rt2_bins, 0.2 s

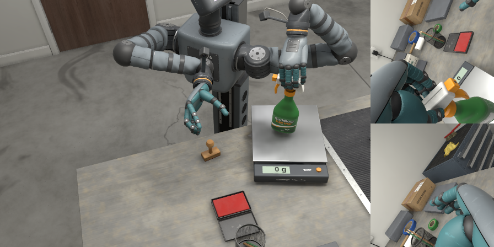R 386 181 256, 46 87 -14, 88 -47 0, 80, tips 15 -1 124, 21 94 128, 4 95 125, -13 94 122, -28 95 107. L 167 331 282, -2 15 -99, -99 -12 0, 18, tips 16 -30 124, 22 -62 126, 5 -62 125, -12 -62 121, -27 -58 109. Camera 1091 595 1103, -56 -40 -72, -51 86 -9

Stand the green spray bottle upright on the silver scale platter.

0 128 128 128 128 128 128 42 128 128 128 128 128 128 128 128 128 128 128 128 128 128 128 117 131 125 128 128 110 250 128 128 128 128 128 128 128 128 128 128 128 128 128 128 128
